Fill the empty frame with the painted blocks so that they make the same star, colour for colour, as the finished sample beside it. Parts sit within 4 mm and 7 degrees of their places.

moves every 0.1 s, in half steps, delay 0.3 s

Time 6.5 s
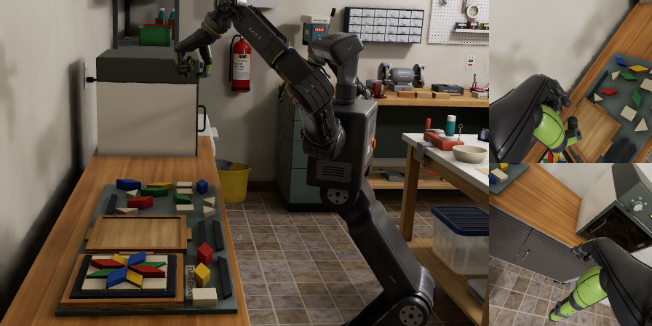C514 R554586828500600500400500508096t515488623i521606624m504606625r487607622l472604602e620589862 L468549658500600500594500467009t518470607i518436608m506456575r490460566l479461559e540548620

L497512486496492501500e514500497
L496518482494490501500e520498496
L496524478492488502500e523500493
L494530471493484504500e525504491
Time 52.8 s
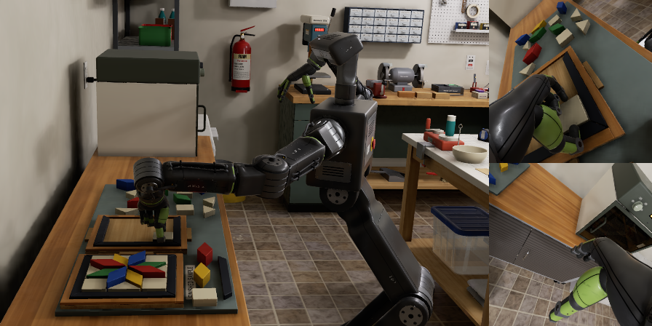C514 R554586828500600500400500508096t515488623i521606624m504606625r487607622l472604602e620589862 L453643618507600502508501400028t515483607i516424608m507456567r490459559l479460554e517601616

L502490502m500500505r500502503
L504482509500502500500m500500503r500501503l500500502
L507478525500506500500m500500502
L516480546500516500500r500500502l500500502
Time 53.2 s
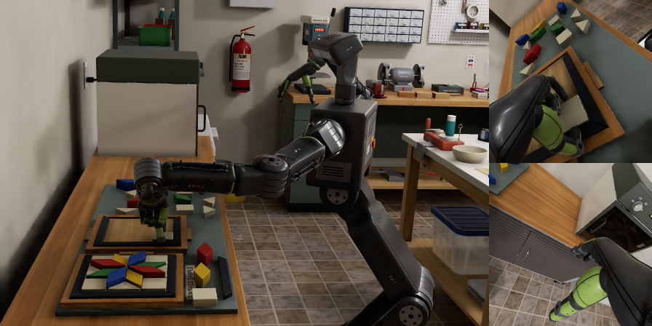C514 R554586827500600500400500508096t515488623i521606624m504606625r487607622l472604602e620589862 L453643618507600502508501400032t515485608i516421609m507456570r490459561l478460555e517601616

L522486567500528502500
L527490582500540502500m500500501r500499502l501501502
L531494592500550502500
L530496594502558502500e486506509
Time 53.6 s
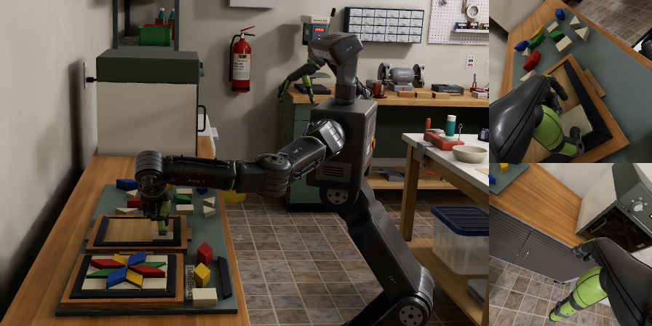C514 R554586827500600500400500508096t515488623i521606624m504606625r487607622l472604602e620589862 L455639623507600501502501400032t515485608i516421609m507456573r490460564l478460558e519599614

L529498590502562502500e473514518
L528498586502562502500e466522523
L528500584502562502500e463526528
L528498584502564502500e461518530
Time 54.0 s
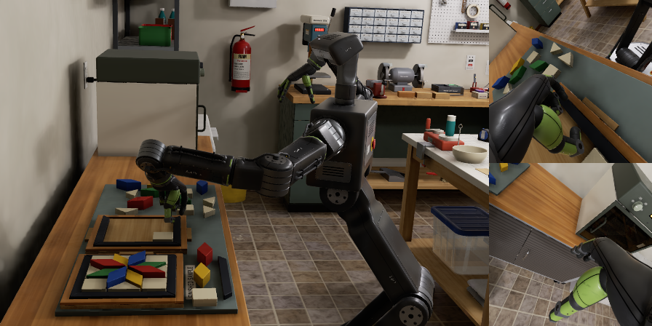C514 R554586828500600500400500508096t515488623i521606624m504606625r487607622l472604602e620589862 L461638641505600499467501406032t515485608i516421609m507456574r491460566l479461559e519600614

L528498584502564502500e456500534
L528498584502564502500e458486533
L530498584502562500500e453476538
L530498588502560500500e454480542
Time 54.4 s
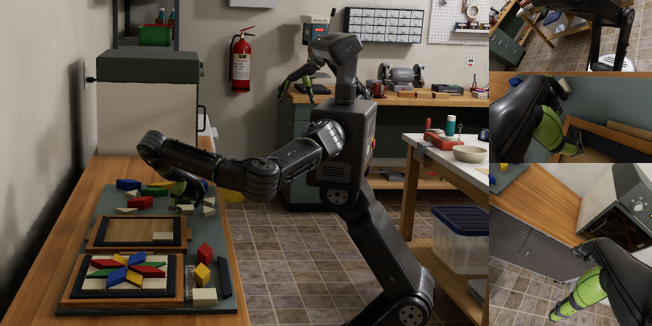C514 R554586828500600500400500508096t515488623i521606624m504606625r487607622l472604602e620589862 L467639660502600498427500432032t515485608i516421609m507456574r491460566l479461560e511604620

L531498590504558501500e448486554
L530500588504552499500e452488555
L527506582502544500500e456486556
L522510567502532500500e467482546
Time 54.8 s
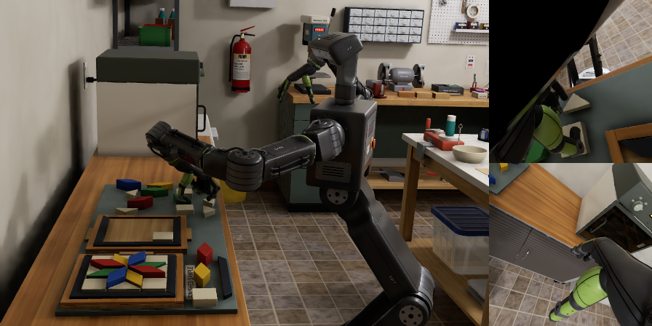C514 R554586828500600500400500508096t515488623i521606624m504606625r487607622l472604602e620590862 L473638678501600498404500472032t515485608i516421609m507456574r491460566l479461560e502600628

L515516544502518500500e479480529
L511514522e491490514
Le497496505
L502500500
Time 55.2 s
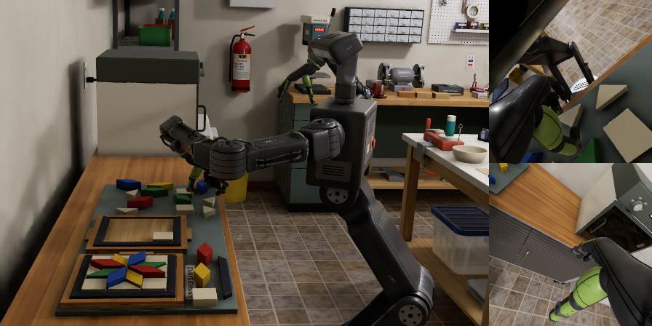C514 R554586828500600499400500508096t515488623i521606624m504606625r487607622l472604602e620589862 L478640696500600499400500506032t515485608i516421609m507456574r491460566l479461560e492597640

hold
hold
hold
hold
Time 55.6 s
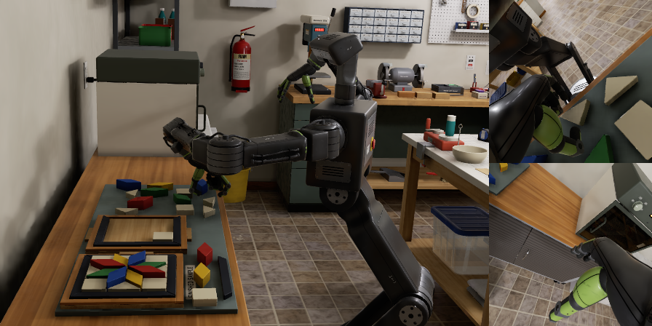C514 R554586828500600499400500508096t515488623i521606624m504606625r487607622l472604602e620589862 L479642699500600500400500508032t515485608i516421609m507456574r491460566l479461560e491595642

L501498496
hold
hold
hold
L500504500t501495498i501505499
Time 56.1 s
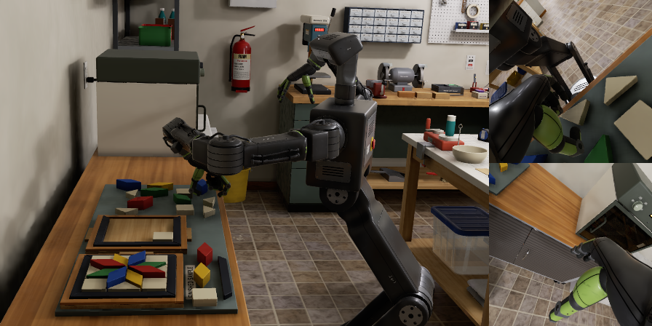C514 R554586828500600499400500508096t515488623i521606624m504606625r487607622l472604602e620589862 L479642699501600500400501508032t515485608i516421609m507456574r491460566l479461560e491595642

L500508500500502500500
L500510500
L500510500i500501499
L502510500t500497500i500503499m500500498r499500498l500500498
L502510498t500501500i500501500m499500500r499500500l499500500
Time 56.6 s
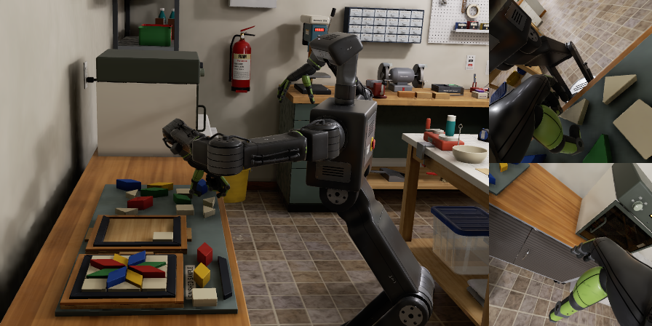C514 R554586828500600499400500508096t515488623i521606624m504606625r487607622l472604602e620589862 L479643699501600500400501509026t516482607i517425608m507456574r491460566l479461560e491596642

L502510498t500498500i500503500m500500498r500500498l500500499
L502510498t500501500i500501500m500500501r500500501l500500501
Lt500498500i500503500m500500499r500500499l501500499
Lt500501500i500501500m500500501r500500501l500500501
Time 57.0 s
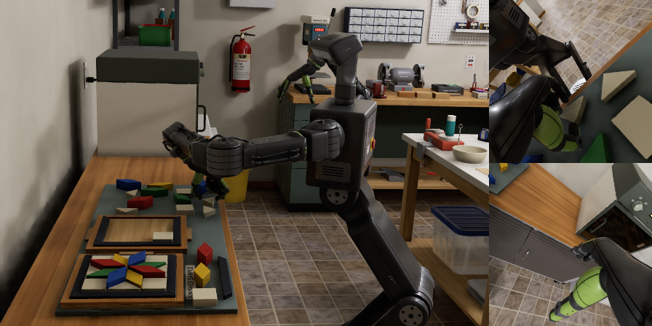C514 R554586828500600499400500508096t515488623i521606624m504606625r487607622l472604602e620589862 L479645699501600500400501509023t516479606i517428607m506456573r490460565l479461559e491597642

Lt500497499i500502499m500500499r500500499l500500499
Lt500499500i499498500m500500501r500500501l500500501
Lt501495501i501504501
Lt501496501i500504501
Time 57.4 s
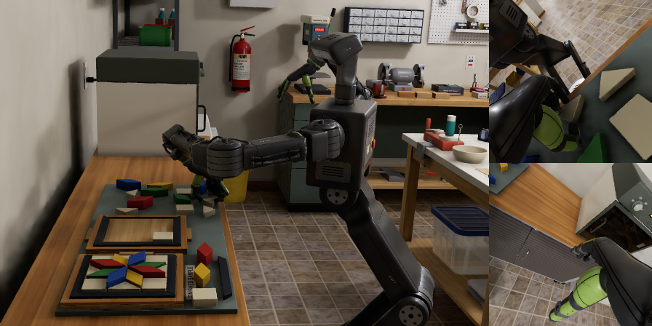C514 R554586828500600499400500508096t515488623i521606624m504606625r487607622l472604602e620589862 L479647699501600500400501509021t516479606i517430607m506456573r490460565l479461559e491598642

Lt500497500i500502500
Lt500499499i500501499r500500499
Lt500497498i500503498m500500497r500500497l501500497
hold
Lt501496499i501505499m500500497r500500497
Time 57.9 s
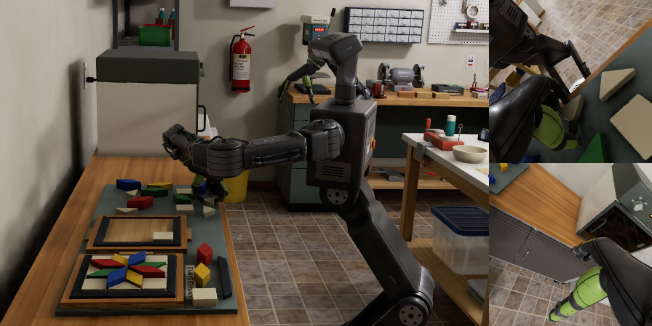C514 R554586828500600499400500508096t515488623i521606624m504606625r487607622l472604602e620589862 L479647699501600500400501509018t517476607i517431608m506456574r490460566l478461560e491597642

L502496500m500500497r500500497l500500498
L502490500m500500497l500500498
L500478498500498502500t500496499m500500497r500500497l500500498
L498468492500494502500m500500497l501499498
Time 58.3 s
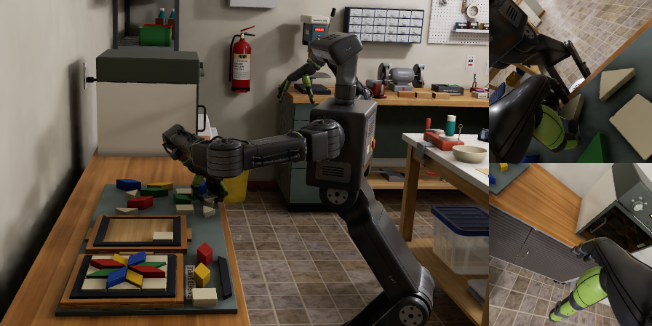C514 R554586828500600499400500508096t515488623i521606624m504606625r487607622l472604602e620589862 L479647699501600500400501509017t517476606i517431608m506456571r490460563l479461557e491597642

L491464477500474500500
L484464462500454500500m500499498r500499498l500499498
L480472451500438500500
L477482446500430500500e545488442
